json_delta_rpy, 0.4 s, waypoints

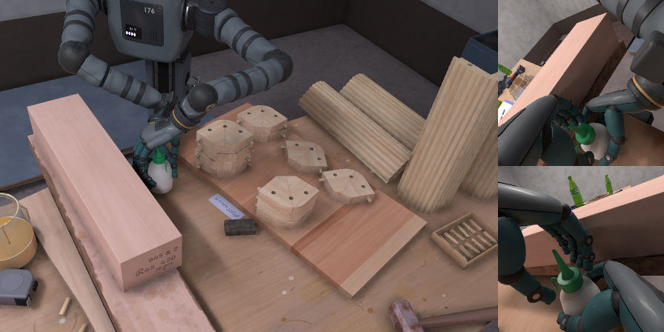R 467 178 40, 58 62 -52, 73 -68 0, 45, tips 30 14 123, 24 71 125, 6 77 124, -10 44 56, -22 42 51. L 458 171 103, 0 1 -100, -31 95 1, 48, tips 12 -15 124, 21 -78 125, 4 -78 125, -13 -77 122, -28 -80 109. Camera 1313 502 921, -74 -9 -67, -21 97 10

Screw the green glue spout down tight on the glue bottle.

{"right": {"position": {"x": -1.7, "y": 0.9, "z": -0.5}, "rotation": {"roll": 0.4, "pitch": 0.0, "yaw": 0.1}, "grip": 0.31, "thumb": {"thumb_x": -12.5, "thumb_y": 32.0, "thumb_z": -7.0}, "index": {"index_x": -1.5, "index_y": -12.1, "index_z": -3.7}, "middle": {"middle_x": -0.4, "middle_y": -13.4, "middle_z": -3.7}, "ring": {"ring_x": 0.1, "ring_y": -0.8, "ring_z": -0.3}, "little": {"little_x": 0.5, "little_y": 0.0, "little_z": 0.0}}, "left": {"position": {"x": -1.4, "y": -2.2, "z": 0.5}, "rotation": {"roll": -0.3, "pitch": 0.0, "yaw": 31.2}, "thumb": {"thumb_x": 2.1, "thumb_y": -0.4, "thumb_z": 0.2}, "index": {"index_x": 0.0, "index_y": 0.9, "index_z": -0.7}, "middle": {"middle_x": 0.0, "middle_y": -0.1, "middle_z": 0.0}, "ring": {"ring_x": 0.0, "ring_y": -0.2, "ring_z": 0.0}, "little": {"little_x": 0.0, "little_y": -0.2, "little_z": 0.0}}}
